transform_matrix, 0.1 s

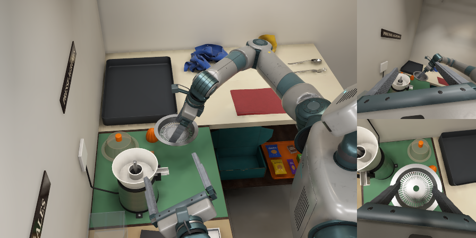R 517 -373 947, 39 -4 -92, -9 -100 0, 110. L 475 26 1200, 36 -93 -7, -85 -36 39, 128. Camera 386 616 1948, 9 -72 -69, -99 -12 0
right matrix: 0.918 -0.091 0.386 0.517 -0.083 -0.996 -0.038 -0.373 0.388 0.003 -0.922 0.947; gripper: 0.110
left matrix: 0.389 -0.848 0.359 0.475 0.079 -0.357 -0.931 0.026 0.918 0.391 -0.073 1.200; gripper: 0.128

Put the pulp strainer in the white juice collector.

right matrix: 0.922 0.006 0.387 0.545 0.006 -1.000 0.001 -0.324 0.387 0.002 -0.922 0.988; gripper: 0.113
left matrix: 0.388 -0.849 0.358 0.475 0.079 -0.357 -0.931 0.026 0.918 0.390 -0.071 1.200
